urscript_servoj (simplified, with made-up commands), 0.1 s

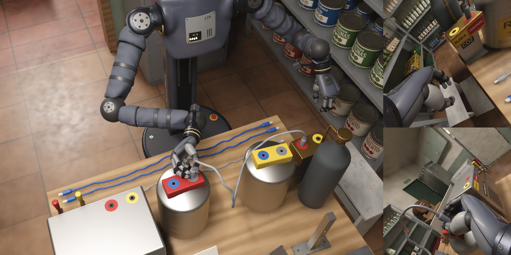R joints 49 37 -63 104 -33 -92 173, 663 -258 1071, 100 3 4, 3 -100 2, 12, tips 13 33 124, 24 59 126, 6 60 125, -10 43 56, -22 42 51. L joints 21 46 -4 120 40 -94 23, 506 341 958, 0 3 -100, -100 -1 0, 28, tips 15 -25 124, 24 -68 125, 6 -68 126, -10 -40 66, -22 -39 59. Torso joints 687. Base. Camera 1265 -515 2165, -56 23 -80, 38 93 1
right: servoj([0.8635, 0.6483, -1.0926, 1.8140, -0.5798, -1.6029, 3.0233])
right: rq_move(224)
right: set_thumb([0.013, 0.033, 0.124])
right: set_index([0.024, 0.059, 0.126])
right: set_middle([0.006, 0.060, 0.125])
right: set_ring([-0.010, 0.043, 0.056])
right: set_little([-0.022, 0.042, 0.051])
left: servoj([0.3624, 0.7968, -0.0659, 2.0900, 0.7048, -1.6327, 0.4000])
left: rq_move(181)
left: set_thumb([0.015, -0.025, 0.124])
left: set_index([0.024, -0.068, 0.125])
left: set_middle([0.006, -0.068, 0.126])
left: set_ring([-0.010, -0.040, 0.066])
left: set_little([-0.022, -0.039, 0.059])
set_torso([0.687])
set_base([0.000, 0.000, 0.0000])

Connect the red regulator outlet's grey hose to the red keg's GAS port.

right: servoj([0.8327, 0.6335, -1.0436, 1.8214, -0.5932, -1.5890, 2.9829])
right: rq_move(255)
right: set_thumb([0.014, 0.043, 0.121])
right: set_index([0.023, 0.053, 0.123])
right: set_middle([0.006, 0.054, 0.123])
right: set_ring([-0.010, 0.043, 0.055])
right: set_little([-0.021, 0.041, 0.052])
left: servoj([0.3628, 0.7966, -0.0661, 2.0882, 0.7054, -1.6322, 0.3993])
left: rq_move(180)
left: set_thumb([0.015, -0.026, 0.124])
left: set_index([0.024, -0.069, 0.126])
left: set_ring([-0.010, -0.040, 0.067])
left: set_little([-0.021, -0.040, 0.059])
set_base([0.000, 0.000, -0.0001])
